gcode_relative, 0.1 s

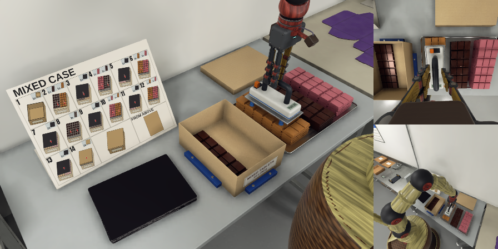R 503 -180 173, 3 1 -100, 5 -100 -1, 32. Base. Camera -6 545 778, 58 -43 -69, -60 -80 -1

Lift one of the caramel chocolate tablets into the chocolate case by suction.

G91 G1 X-0.7 Y-0.8 Z0.3
